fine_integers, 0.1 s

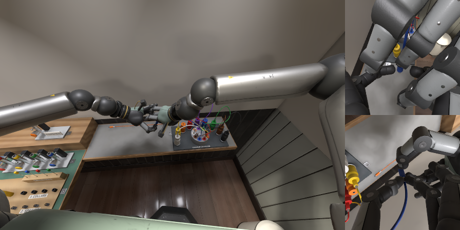R 504 103 1080, 40 51 -76, 6 81 58, 0, tips 0 -7 144, 23 55 150, 0 10 148, -23 47 149. L 506 119 1058, 21 -76 -61, -97 -22 -6, 23, tips 0 21 129, 23 -102 129, 0 -19 131, -23 -103 129. Base. Camera 135 8 1511, 69 6 -72, 8 -100 0
50440,10252,107978,2511,26277,8212,0,0,-654,14364,2303,5539,15029,0,1043,14756,-2303,4693,14938,50569,11870,105840,18900,-15456,9747,2325,0,2147,12916,2303,-10229,12935,0,-1948,13063,-2303,-10274,12907,0,0,0

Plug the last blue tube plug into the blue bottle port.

50433,10259,107983,2510,26277,8210,53,0,-1304,14614,2303,5339,14929,0,293,14356,-2303,4493,14838,50564,11871,105832,18914,-15442,9763,2307,0,2128,12944,2303,-10243,12945,0,-2009,13046,-2303,-10215,12918,5,0,-4
